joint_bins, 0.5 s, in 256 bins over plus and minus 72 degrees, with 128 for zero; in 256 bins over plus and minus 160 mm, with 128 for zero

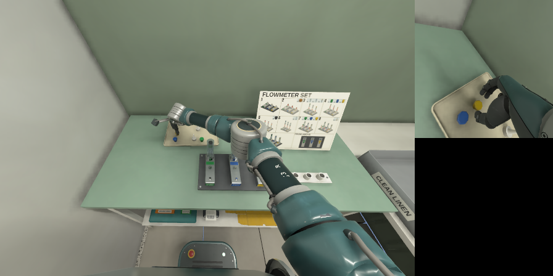R joints 75 -6 -96 47 -123 46 -138, 672 190 899, 1 0 -100, 90 43 1, 37, tips 15 21 124, 24 73 125, 6 73 126, -10 40 66, -21 39 60. Torso joints 761. Base. Camera 132 1 1478, 64 1 -77, 2 -100 0

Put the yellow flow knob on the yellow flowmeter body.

125 126 127 124 128 125 127 69 128 133 128 128 123 128 128 122 127 128 128 128 128 128 128 128 128 128 128
